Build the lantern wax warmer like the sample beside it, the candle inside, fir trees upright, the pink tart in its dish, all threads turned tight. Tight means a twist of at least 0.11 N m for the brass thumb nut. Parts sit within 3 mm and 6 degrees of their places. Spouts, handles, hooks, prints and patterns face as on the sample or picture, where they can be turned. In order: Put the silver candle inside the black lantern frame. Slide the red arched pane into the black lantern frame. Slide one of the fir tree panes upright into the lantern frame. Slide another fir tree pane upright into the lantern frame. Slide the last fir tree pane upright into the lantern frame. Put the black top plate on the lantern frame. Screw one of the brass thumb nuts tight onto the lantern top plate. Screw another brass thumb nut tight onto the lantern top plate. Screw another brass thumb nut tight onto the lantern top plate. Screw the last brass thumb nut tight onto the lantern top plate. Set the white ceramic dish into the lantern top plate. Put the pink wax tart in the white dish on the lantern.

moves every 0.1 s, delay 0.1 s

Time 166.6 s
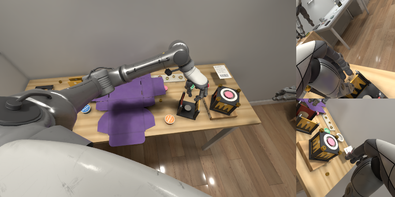C556 R638617314516597520449491585104t509490633i525612635m507613635r489613631e629610208 L553635345510599495418511556015t516465635i526434635m507434635r489457571e447608340 E524556

L480492512503481498500
L477492512503481498500
L472494512502482499500
L468494514502482499500
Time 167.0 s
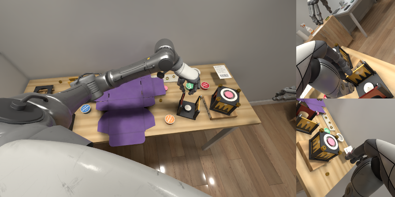C556 R638617314516597520449491585104t509490633i525612635m507613635r489613631e629610209 L545632350513599502405512530015t516465635i526434635m507434635r489457571e435611336 E524556

L462495514503481499500e469510482
L458496514502482499500e467509480
L453498515502483500500e464505480
L449498515502483500500
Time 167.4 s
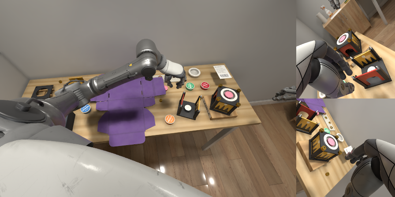C556 R638617314516597520449491585104t509490633i525612635m507613635r489613631e629610209 L529630357514599509401514503015t516465635i526434635m507434635r489457571e421615329 E524556

L448499514501484500500
L447501514501486500500
L447501513501488501500
L448501512500488501500e467494477
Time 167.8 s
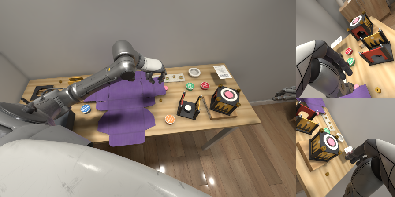C556 R638617314516597520449491585104t509490633i525612635m507613635r489613631e629610209 L504630365511598515404514477015t516465635i526434635m507434635r489457571e398614316 E524556

L448502513500488501500e469494476
L448502512500488501500e470492476
L448501512500488501500e472491476
L448501512501488501500
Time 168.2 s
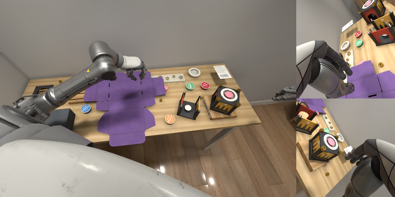C556 R638617314516597520449491585104t509490633i525612635m507613635r489613631e629610209 L484630371508598516408514462015t516465635i526434635m507434635r489457571e388612308 E524556

L448502512501488501500
L448501513500488501500
L448501513500488501500
L448501512501488501500e485493479
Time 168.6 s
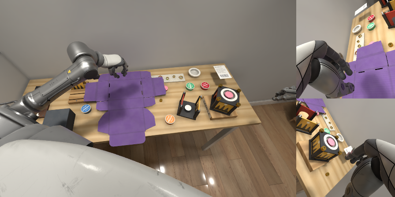C556 R638617314516597520449491585104t509490633i525612635m507613635r489613631e629610209 L461631377505598517417513446015t516465635i526434635m507434635r489457571e376607297 E524556

L449502512501488501500e488495480
L448502512500488501500e490495482
L448502511500486500500e491496483
L448503510500485500500e494499483
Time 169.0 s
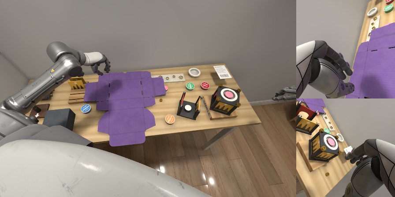C556 R638617314516597520449491585104t509490633i525612635m507613635r489613631e629610209 L438632384501598518428513432015t516465635i526434635m507434635r489457571e370603288 E524556

L448505509500484500500
L450506508499482500500
L455506505499481499500
L460507502499481499500
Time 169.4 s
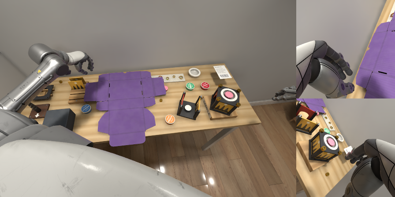C556 R638617314516597520449491585104t509490633i525612635m507613635r489613631e629610209 L413634389498599517450513414015t516465635i526434635m507434635r489457571e368604279 E524556

L467508500498481498500
L473510498498481498500
L477510497498481498500
L479510496498481497500
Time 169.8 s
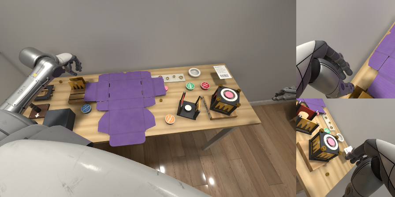C556 R638617314516597520449491585104t509490633i525612635m507613635r489613631e629610209 L400638389497599514473512404015t516465635i526434635m507434635r489457571e370608276 E524556

L481509495498482497500
L482509495498483498500
L485508496499486498500
L490505497499490499500
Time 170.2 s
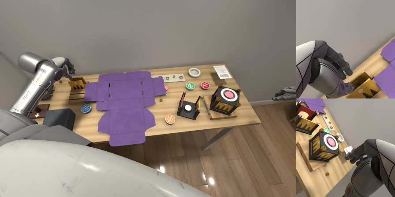C556 R638617314516597520449491585104t509490633i525612635m507613635r489613631e629610209 L390642388499600510501510400015t516465635i526434635m507434635r489457571e375614273 E524556

L495502498
L499500499500499500500
hold
hold
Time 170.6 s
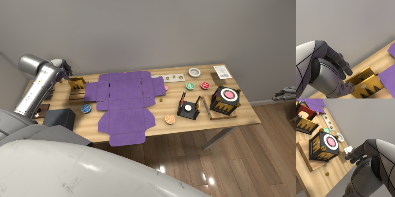C556 R638617314516597520449491585104t509490633i525612635m507613635r489613631e629610209 L387644387499600509510509401015t516465635i526434635m507434635r489457571e376616273 E524556

hold
hold
L502499499
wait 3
L504509501
